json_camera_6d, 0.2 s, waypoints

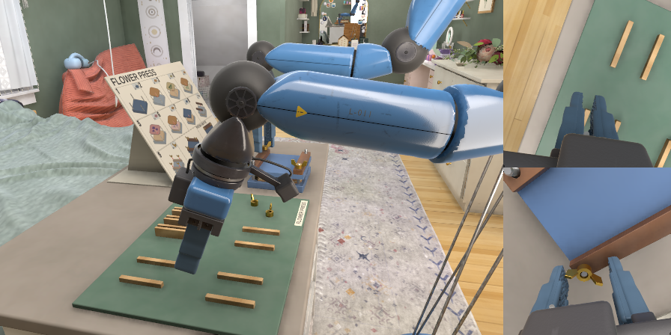R 31 -60 966, 2 93 36, -60 30 -74, 46. L -81 118 478, -33 88 36, 5 -36 93, 11. Base. Camera 362, -2 -93 -36
{"right": {"position": [0.031, -0.060, 0.966], "rotation": [0.796, 0.200, -0.571, -0.605, 0.300, -0.738], "gripper": 0.046}, "left": {"position": [-0.081, 0.118, 0.478], "rotation": [-0.944, -0.323, -0.074, 0.050, -0.359, 0.932], "gripper": 0.011}, "base": [0.000, 0.000, 0.000]}

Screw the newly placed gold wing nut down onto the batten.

{"right": {"position": [0.032, -0.061, 0.966], "rotation": [0.841, 0.176, -0.512, -0.541, 0.315, -0.780], "gripper": 0.046}, "left": {"position": [-0.081, 0.118, 0.478], "rotation": [-0.944, -0.323, -0.074, 0.050, -0.359, 0.932], "gripper": 0.011}, "base": [0.000, 0.000, 0.000]}
